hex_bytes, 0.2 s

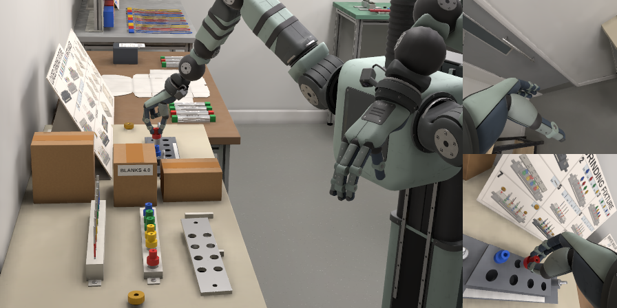R -180 631 1987, 1 100 0, -96 1 27, 8, tips 12 27 105, 20 47 106, 5 48 105, -9 36 48. L 195 387 1011, 0 100 0, 72 0 69, 81, tips 13 10 103, 18 -89 104, 3 -89 105, -11 -90 102. Base. Camera 718, 1 33 94, 100 -4 0

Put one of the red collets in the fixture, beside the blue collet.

7FD804847800800800FFF8008008008008008008008008008008008008047FC801800800800000800800800800800800800800800800800800800800800
